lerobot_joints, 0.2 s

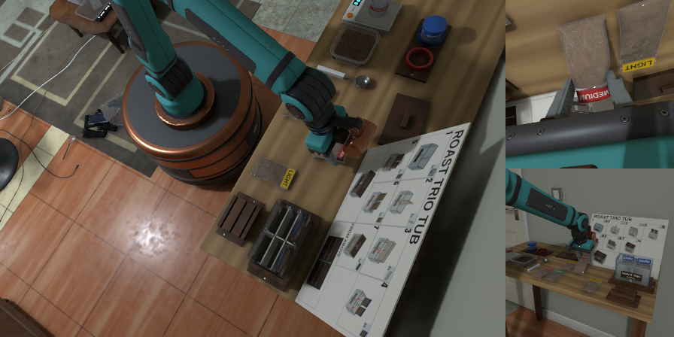R joints -24 6 107 4 47 -10, 712 310 834, 28 18 -94, -54 84 0, 48. Camera 984 97 1640, -39 1 -92, 45 87 -18
{"j1.pos": -24.3, "j2.pos": 6.2, "j3.pos": 106.6, "j4.pos": 4.0, "j5.pos": 47.3, "j6.pos": -10.3, "grip.pos": 44}

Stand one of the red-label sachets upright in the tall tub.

{"j1.pos": -23.7, "j2.pos": 2.6, "j3.pos": 111.5, "j4.pos": 7.3, "j5.pos": 36.9, "j6.pos": -13.3, "grip.pos": 43}
